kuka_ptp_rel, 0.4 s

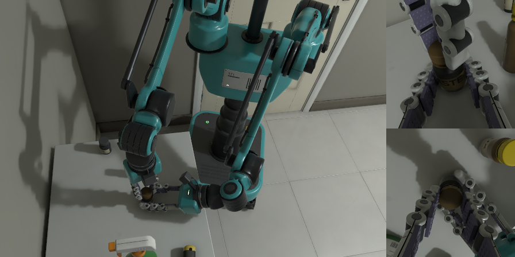R joints 6 54 113 0 90 135, 717 -253 73, 0 0 -100, -63 78 0, 30. L joints -16 77 129 67 73 97, 717 -248 23, 4 -93 -38, -100 -4 0, 35. Torso joints 254. Camera 1112 -101 934, -59 -5 -80, -17 98 6

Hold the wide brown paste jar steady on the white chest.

R: PTP_REL {A1 -0.13, A2 0.08, A3 -0.09, A4 -0.48, A5 0.07, A6 0.36}
R: GRIP(50.3)
L: PTP_REL {A1 -0.03, A2 -0.16, A3 -0.10, A4 -0.33, A5 0.03, A6 0.08}
L: GRIP(59.5)
